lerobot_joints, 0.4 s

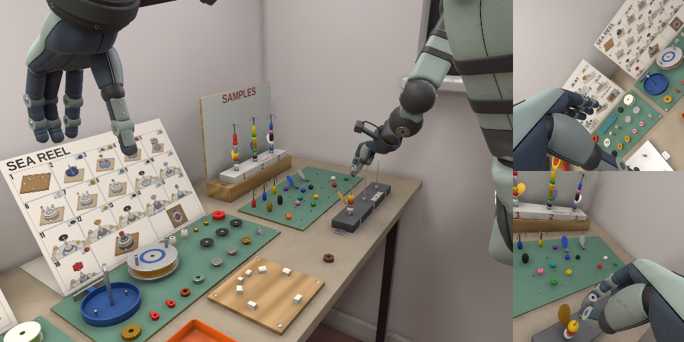R joints 141 14 40 136 67 16 85, 459 -195 930, 37 21 -90, 51 -86 1, 4, tips 13 27 104, 14 50 106, 5 38 55, -8 36 48. L joints 162 16 -65 67 -70 -44 6, 435 504 1198, -1 0 -100, -100 0 1, 81, tips 13 10 103, 18 -89 104, 3 -89 105, -11 -90 102. Torso joints 668. Base. Camera 107 697 1294, 56 -75 -36, -81 -59 -3
{"right_j1.pos": 140.8, "right_j2.pos": 13.7, "right_j3.pos": 40.0, "right_j4.pos": 136.2, "right_j5.pos": 66.8, "right_j6.pos": 15.9, "right_j7.pos": 85.5, "right_grip.pos": 5, "right_thumb_x.pos": 13.0, "right_thumb_y.pos": 27.1, "right_thumb_z.pos": 104.3, "right_index_x.pos": 13.9, "right_index_y.pos": 49.8, "right_index_z.pos": 105.9, "right_middle_x.pos": 5.2, "right_middle_y.pos": 37.7, "right_middle_z.pos": 54.5, "right_ring_x.pos": -8.3, "right_ring_y.pos": 35.6, "right_ring_z.pos": 48.2, "left_j1.pos": 161.8, "left_j2.pos": 16.3, "left_j3.pos": -64.7, "left_j4.pos": 67.4, "left_j5.pos": -69.7, "left_j6.pos": -44.4, "left_j7.pos": 5.7, "left_grip.pos": 100, "left_thumb_x.pos": 12.6, "left_thumb_y.pos": 10.3, "left_thumb_z.pos": 103.3, "left_index_x.pos": 17.7, "left_index_y.pos": -89.0, "left_index_z.pos": 104.3, "left_middle_x.pos": 3.4, "left_middle_y.pos": -89.5, "left_middle_z.pos": 105.3, "left_ring_x.pos": -10.5, "left_ring_y.pos": -90.1, "left_ring_z.pos": 102.1, "t1.pos": 667.6, "forward.pos": 0.0, "left.pos": 0.0, "turn_left.pos": 0.0}

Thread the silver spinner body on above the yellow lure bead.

{"right_j1.pos": 139.1, "right_j2.pos": 12.9, "right_j3.pos": 39.3, "right_j4.pos": 136.2, "right_j5.pos": 66.7, "right_j6.pos": 17.6, "right_j7.pos": 86.8, "right_grip.pos": 0, "right_thumb_x.pos": 14.4, "right_thumb_y.pos": 35.8, "right_thumb_z.pos": 101.7, "right_index_x.pos": 14.2, "right_index_y.pos": 41.5, "right_index_z.pos": 102.7, "right_middle_x.pos": 5.2, "right_middle_y.pos": 37.7, "right_middle_z.pos": 54.5, "right_ring_x.pos": -8.3, "right_ring_y.pos": 35.7, "right_ring_z.pos": 48.1, "left_j1.pos": 161.8, "left_j2.pos": 16.4, "left_j3.pos": -64.7, "left_j4.pos": 67.4, "left_j5.pos": -69.7, "left_j6.pos": -44.4, "left_j7.pos": 5.7, "left_grip.pos": 100, "left_thumb_x.pos": 12.6, "left_thumb_y.pos": 10.3, "left_thumb_z.pos": 103.3, "left_index_x.pos": 17.7, "left_index_y.pos": -89.0, "left_index_z.pos": 104.3, "left_middle_x.pos": 3.4, "left_middle_y.pos": -89.5, "left_middle_z.pos": 105.3, "left_ring_x.pos": -10.5, "left_ring_y.pos": -90.1, "left_ring_z.pos": 102.1, "t1.pos": 667.6, "forward.pos": 0.2, "left.pos": 0.1, "turn_left.pos": 0.0}
